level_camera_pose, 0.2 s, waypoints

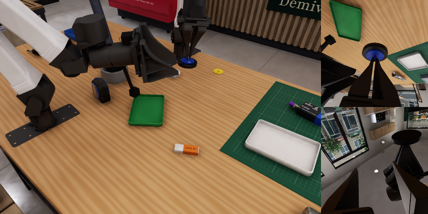R 29 301 530, 99 -10 1, -1 0 100, 75. L 77 311 609, -6 90 -42, 100 5 -3, 6. Camera 482, 0 64 77, 100 0 0
R507575383599490501499500600075 L519578402494590458600505497006

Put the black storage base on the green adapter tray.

R505575371599493489511497599075 L513585400493591459599503489000
